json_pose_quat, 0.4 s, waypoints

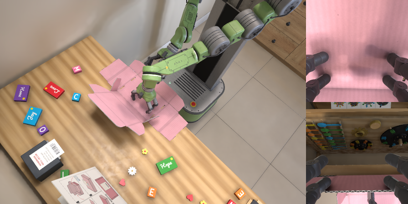R 497 -70 5, 77 1 -64, -1 100 -1, 79, tips 18 -48 146, 18 47 147, -18 48 146, -18 -48 146. L 668 28 17, 7 0 -100, -1 100 0, 80, tips 19 49 146, 18 -48 145, -18 -48 146, -18 48 147. Base. Camera 1129 355 1140, -40 -24 -89, -70 70 13
{"right": {"position": [0.497, -0.070, 0.005], "rotation": [0.426, -0.006, 0.905, 0.000], "gripper": 0.079, "thumb": [0.018, -0.048, 0.146], "index": [0.018, 0.047, 0.147], "middle": [-0.018, 0.048, 0.146], "ring": [-0.018, -0.048, 0.146]}, "left": {"position": [0.668, 0.028, 0.017], "rotation": [0.033, -0.004, 0.999, -0.002], "gripper": 0.080, "thumb": [0.019, 0.049, 0.146], "index": [0.018, -0.048, 0.145], "middle": [-0.018, -0.048, 0.146], "ring": [-0.018, 0.048, 0.147]}, "base": [0.000, 0.000, 0.000]}

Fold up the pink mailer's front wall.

{"right": {"position": [0.558, -0.069, 0.044], "rotation": [0.423, 0.003, 0.906, 0.000], "gripper": 0.081, "thumb": [0.018, -0.048, 0.147], "index": [0.018, 0.048, 0.147], "middle": [-0.018, 0.048, 0.147]}, "left": {"position": [0.662, 0.031, -0.005], "rotation": [0.035, -0.003, 0.999, 0.003], "thumb": [0.018, 0.048, 0.147], "index": [0.018, -0.048, 0.146], "ring": [-0.018, 0.048, 0.146]}}
